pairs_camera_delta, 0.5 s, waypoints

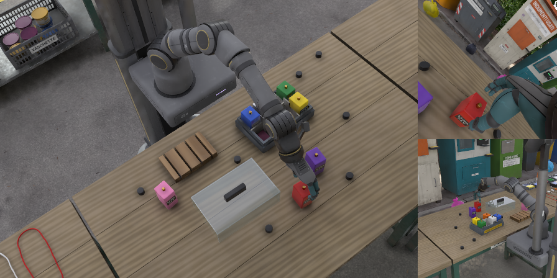R 267 128 1276, 10 51 85, 50 71 -49, 62, tips 12 1 105, 20 77 106, 5 76 106. Base. Camera 1285, -10 -51 -85

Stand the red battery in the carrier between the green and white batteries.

position x=+2 y=+12 z=+19 rotation rx=-0.1 ry=-0.3 rz=-0.5 thumb thumb_x=+0 thumb_y=+0 thumb_z=+0 index index_x=+0 index_y=+1 index_z=+0 middle middle_x=+0 middle_y=+0 middle_z=+0 | base forward=+0 left=+0 turn_left=+0.0
